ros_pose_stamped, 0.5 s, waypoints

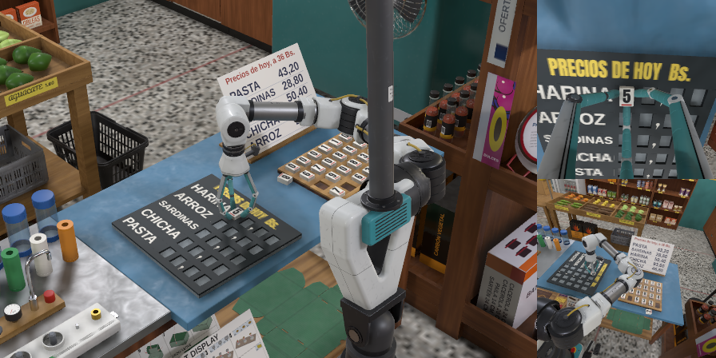R 547 -34 29, 0 0 -100, -89 46 0, 29, tips 0 -21 200, 18 11 200, -18 11 200. Base. Camera -830 1106 1383, 60 -56 -57, -67 -74 1
pose: {position: {x: 0.5473, y: -0.0339, z: 0.0287}, orientation: {x: -0.520, y: 0.854, z: 0.001, w: 0.000}}
gripper: {position: 0.0294}
thumb: {thumb_x: 0.0000, thumb_y: -0.0211, thumb_z: 0.2000}
index: {index_x: 0.0185, index_y: 0.0114, index_z: 0.2005}
middle: {middle_x: -0.0175, middle_y: 0.0107, middle_z: 0.2004}
base: {forward: 0.0000, left: 0.0000, turn_left: 0.000}

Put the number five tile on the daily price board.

pose: {position: {x: 0.5472, y: -0.0345, z: 0.0265}, orientation: {x: -0.520, y: 0.854, z: 0.001, w: 0.000}}
gripper: {position: 0.0460}
thumb: {thumb_x: 0.0000, thumb_y: -0.0296, thumb_z: 0.2001}
index: {index_x: 0.0262, index_y: 0.0153, index_z: 0.1999}
middle: {middle_x: -0.0256, middle_y: 0.0146, middle_z: 0.2001}
base: {forward: 0.0000, left: 0.0002, turn_left: 0.000}
